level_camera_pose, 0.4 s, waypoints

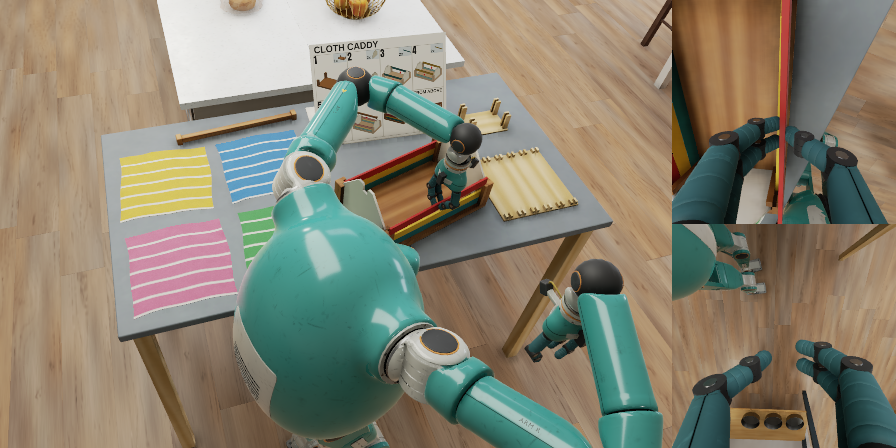R 441 967 507, 0 100 0, 92 0 40, 26, tips 0 -22 146, 12 21 146, -12 21 147. L 323 1107 996, -5 100 6, 54 8 -84, 0, tips 0 8 145, 12 -10 146, -12 -9 147. Base. Camera 2090, 4 77 64, 100 -5 0
R610742377500600500592500540026t500500500i500500500m500500500 L581777499495600506554508416000t500500500i500500500m500500500 B500500500

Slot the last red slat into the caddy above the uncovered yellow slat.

L581776500493599508554511416000t500479489i500518491m500519491
